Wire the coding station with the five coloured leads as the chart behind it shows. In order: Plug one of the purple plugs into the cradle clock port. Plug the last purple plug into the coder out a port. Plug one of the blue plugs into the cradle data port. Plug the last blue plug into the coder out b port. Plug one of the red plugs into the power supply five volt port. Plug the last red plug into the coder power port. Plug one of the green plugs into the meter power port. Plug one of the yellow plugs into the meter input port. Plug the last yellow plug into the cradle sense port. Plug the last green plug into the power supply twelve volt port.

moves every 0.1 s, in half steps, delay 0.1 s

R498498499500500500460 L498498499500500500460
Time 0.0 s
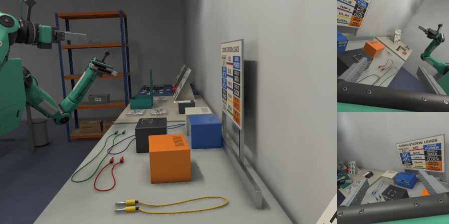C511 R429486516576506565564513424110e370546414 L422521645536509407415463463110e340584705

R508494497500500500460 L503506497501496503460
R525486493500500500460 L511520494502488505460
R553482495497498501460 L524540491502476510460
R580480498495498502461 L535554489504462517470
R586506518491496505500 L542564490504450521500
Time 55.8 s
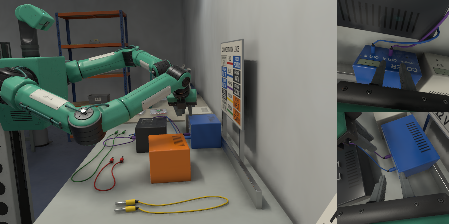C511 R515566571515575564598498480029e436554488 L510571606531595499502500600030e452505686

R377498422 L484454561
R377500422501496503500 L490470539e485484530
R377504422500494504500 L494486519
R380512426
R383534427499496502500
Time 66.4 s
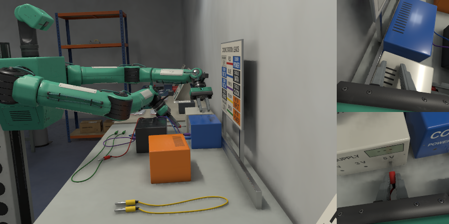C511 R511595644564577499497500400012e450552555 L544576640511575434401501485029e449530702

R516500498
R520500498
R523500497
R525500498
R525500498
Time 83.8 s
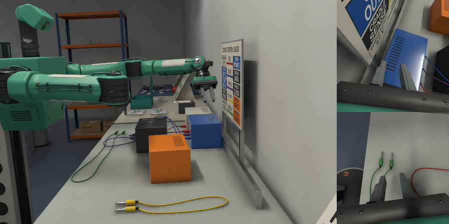C511 R438578641501583555598489516029e453533519 L547561616512575435401501483030e454522688

R459576519512524512500
R477560514508514506500
R488544508504506502500
R497522503500502500500
hold
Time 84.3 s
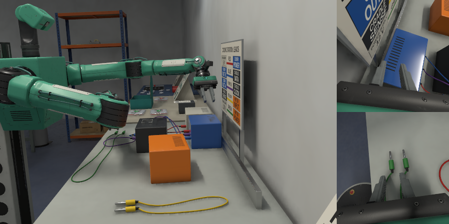C511 R429596646505578563600496497029e450552522 L547561616512575435401501483030e454522688

hold
R498500499
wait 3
R496500498
hold
hold
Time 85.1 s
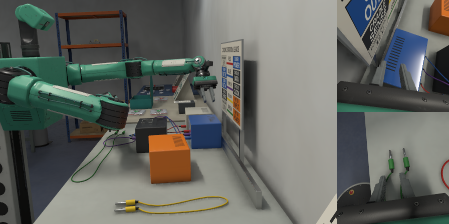C511 R429597646505578562600496497029e450553523 L547561616512575435401501483030e454522688

R498498499
hold
R498498504
R500500511500502500500
R499502523499502502500 L496498498
R499504537500504504500e504502537
R500510539499504506500
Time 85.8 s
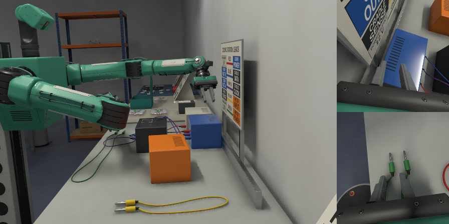C511 R429597650505578562600497496029e450554525 L547561616512575435401501483030e454522688

R499518532
R498520521
R498516510
R498510504
R499510502
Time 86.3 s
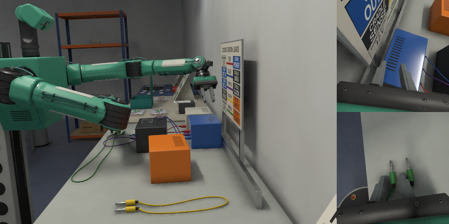C511 R429602656504579562600500494029e450556533 L547561616512575435401501483030e454522688

R499508502
hold
hold
R497500501500502500470
hold
hold
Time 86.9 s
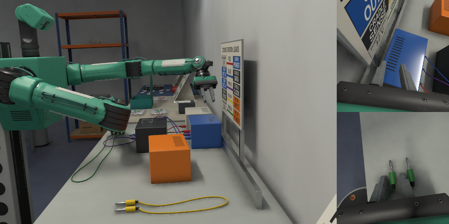C511 R429603657504579562600499494028e450557533 L547561616512575435401501483030e454522688

R498500499
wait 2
R498482499
R498460499
R498430499500504500500
R499408497500510500500e515448506
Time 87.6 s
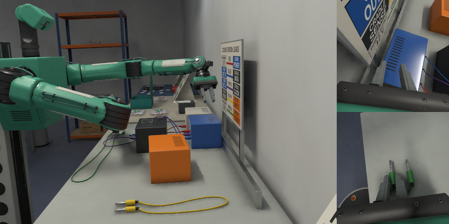C511 R429600657504579562600500493012e450555533 L547561616512575435401501483030e454522688

R503398499500526500500e514446517
R505402498500540500500e510454526
R505408498501548498500e508456536
R505416498501548498500
R503426497500542500500
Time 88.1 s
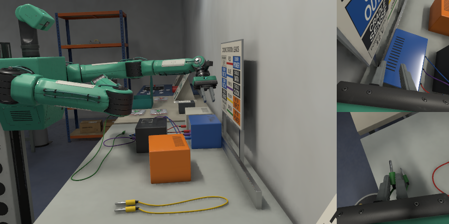C511 R430576657520578559595500468012e454543539 L547560616512575435401501483030e454522688

R503438497500532500500
R502454496500520500500
R499468497500512500500
R499482497
hold
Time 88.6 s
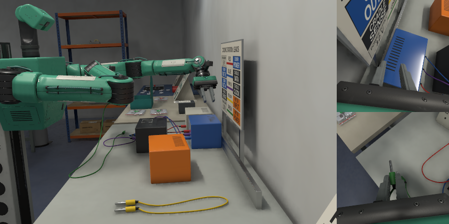C511 R431561656534578552584501445012e454534547 L547561616512575435401501483030e454522688

hold
hold
hold
R509498489501498498500
R520498478503496499500
R538496462504490500500
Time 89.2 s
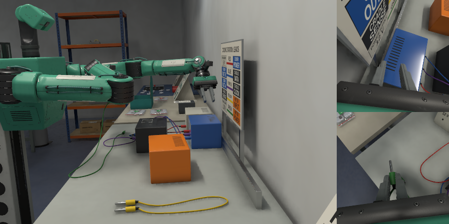C511 R433561655534578552584500445012e454534546 L547561617512575435401501483030e454522688

R549494452506486501500
R553494449508486501500
R543496456508488501500
R531496470504490502500
R520496480502494501500
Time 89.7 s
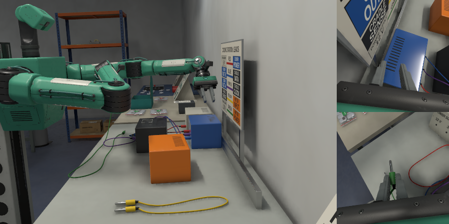C511 R445560644527575560589504455012e453538525 L547561616512575435401501483030e454522688

R508498491
hold
hold
R501500477500502500500 L489498484
R503502447500506500500e488498447 L481498468
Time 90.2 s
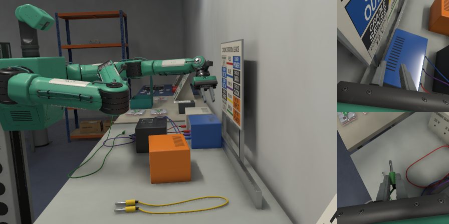C511 R447560642526575561590504456012e453539521 L547561616512575435401501483030e454522688

R509502410500512500500 L468498443500498500500
R512504383498518499500 L460498422
R513506364497524501500 L451500407e503490484
R514508358497526501500 L446500398502498501500
R516508359497528501500 L444500397
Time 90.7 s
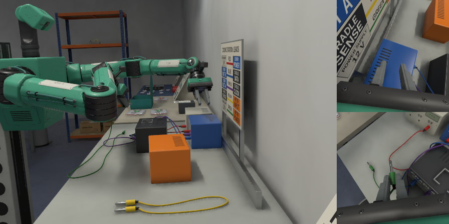C511 R450561615535575556582504443012e446540498 L538561598513575435402501482030e454520688

R516508359497530501500e417496374 L444500397500498500500
R518506359497532501500e408490381 L446500398500498500500
R516506359496532500500e399490391 L444500397500498500500
R515508360496534500500e393488399 L444500397500498500500
R515508360497534501500 L445500400500496500500
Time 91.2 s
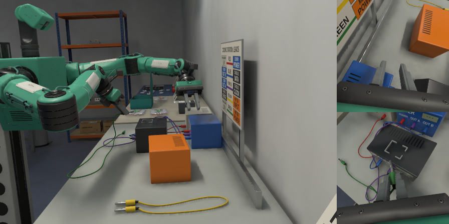C511 R455564578548577543564503423012e423539466 L524562571514576436402501480030e455516678

R515506360497534501500 L445500400
R514508362497532501500 L445502400499498502500
R513518364497532501500 L445502400499498502500
R514526367497532501500 L445500400500496500500e496484420
R514538369496532500500 L445500400e492480414
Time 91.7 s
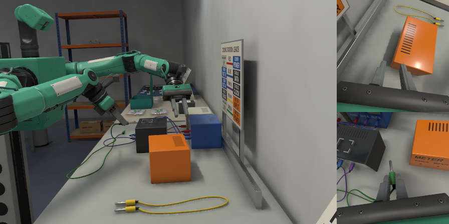C511 R459567541557578526538502408012e390535445 L510563544515576437403500477030e456512662

R514548369496530500500 L445500402500498500500
R513554370497528501500 L449502408
R512554377498526499500 L452502414500498500500
R514554397498522499500 L461510429
R515550419498516499500 L469518447
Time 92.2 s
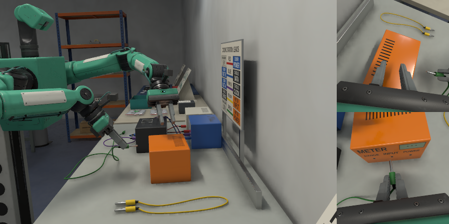C511 R463581507562578509514501401012e363529439 L498564519516577438403500476030e453508641

R517542451497510501500 L481522468
R515532476 L487520484
R509518493500502500500 L493510495
hold
hold
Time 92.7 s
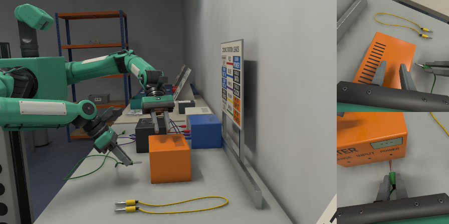C511 R467590497562579505508500400012e361529439 L494569513516577438403500475030e451511633

hold
hold
hold
R498496504 L500498504
R499494506
hold
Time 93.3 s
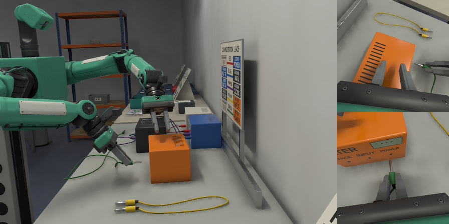C511 R467590498562579505508500400012e361529439 L494569513516577438403500475030e451511633

L498498504
hold
hold
R502504501 L496506500500498500500
R509510500 L496516500
R516518498498502499500 L496526498
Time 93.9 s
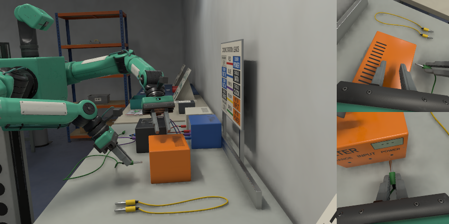C511 R467590498562579505508500400012e361529439 L494570513516577438403500475030e451511633

R519520497 L497528501
R513518499 L497526501
R508510501 L497520503
R508502501 L495516502
R513498501 L495518502
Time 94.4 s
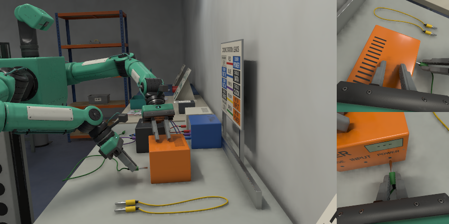C511 R471595497562578504507500400012e365532439 L494576512516577438403500475030e451514632

R514498502 L495524502
R514500502 L493530501
L493532501
R506498501
hold
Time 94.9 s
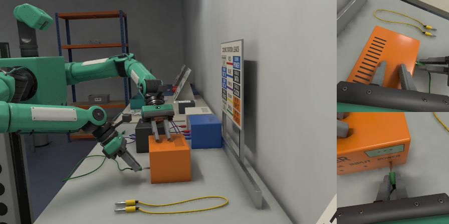C511 R474595498562579504507499400012e368533439 L494576513517575436403501474030e451515633

hold
R502496501
R508496501
R516496503
R521498502
R523498501
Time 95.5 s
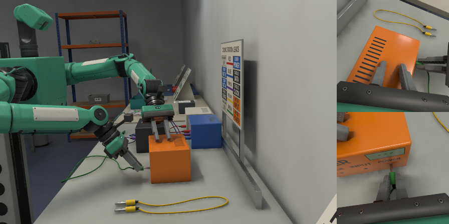C511 R476595498562579504507499400012e370534440 L494576513517575436403501474030e451515633

R527498503
R525498502
R525496502 L491532500
R523496501
R519496502
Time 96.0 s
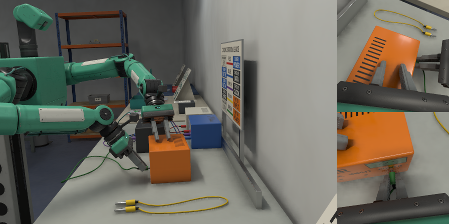C511 R480595498561579504507499400012e373536441 L494576513517575436403501474030e451516633

hold
hold
R504498502
R499498502500500496518
R497498503
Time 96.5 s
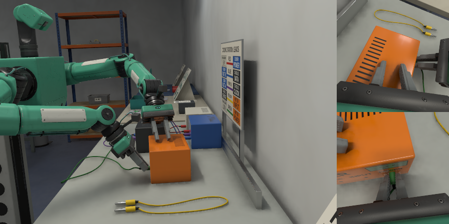C511 R481595498561579504507499400012e374536441 L494576513518575436403501474030e451515633

hold
hold
R498498499 L494528504
R490482498 L496504505504500502500
R480464496500504500500 L500476509502500501500
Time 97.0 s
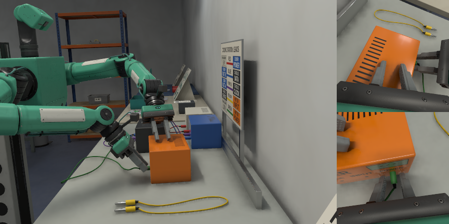C511 R480594498562578504507499400030e373536441 L494576513517575436403500474030e451515633

R475448487500522500500 L508450517
R477444477500544500500 L516436529502500501500
R488450468498560499500 L522458536504500502500
R498462464497566501500 L526484535504502502500
R504470460499568502500 L519504526
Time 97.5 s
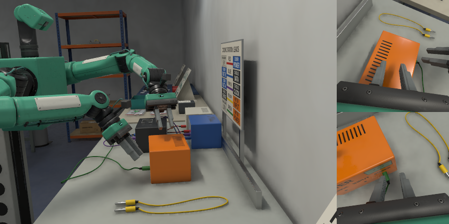C511 R476582492560578484474500403030e371534440 L498567518517576437403500474030e452510637

R504472460500568500500 L511512516
R503476462498570499500e563514516
R502480461497570501500
R503482462497570501500 L497498503
R503488462497570501500
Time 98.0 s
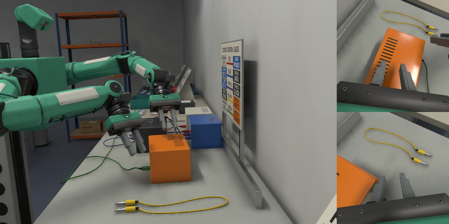C511 R477576482540579452423500436030e386537444 L500569520516577438403500475030e453512639

R503492464497570501500
R500494465497568501500e556506527
R499496467498568499500e551478522
R501498468498568499500e550444520
R500500470498568499500e551428522
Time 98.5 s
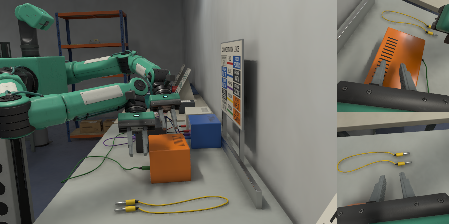C511 R478575472504578438400499493030e400538450 L500569520516577438403500475030e453512639

R500500470498570499500e547430523
R499506471498568499500e545442526 Le498506495
R500510474500568500500e544456530
R501512477500568500500e540476528
R501514477498568499500e539486530
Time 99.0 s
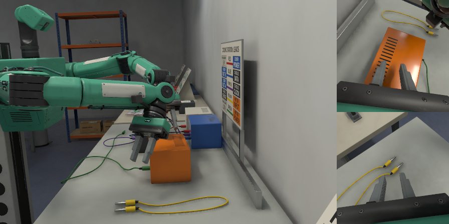C511 R478577464467578447415499552030e411522455 L500569521516577438403500475030e453512639

R501522478498568499500e539492530
R502526481498568499500e537506529
R503528484500566500500e539508530 L499494502500500500500
R499536487500564500500e537506531
R500536491498556499500e531506529
